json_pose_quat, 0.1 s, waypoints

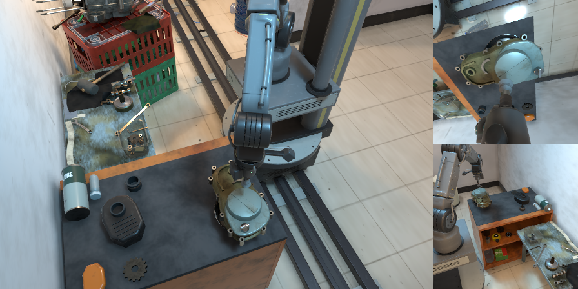R 349 456 251, 0 0 -100, 0 100 0, 40. Base. Camera 575 857 946, -22 -60 -77, -94 35 0
{"arm": {"position": [0.349, 0.456, 0.251], "rotation": [0.001, 0.000, 1.000, 0.001], "gripper": 0.040}, "base": [0.000, 0.000, 0.000]}

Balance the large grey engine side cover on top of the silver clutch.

{"arm": {"position": [0.336, 0.457, 0.293], "rotation": [0.000, 0.000, 1.000, 0.000]}}
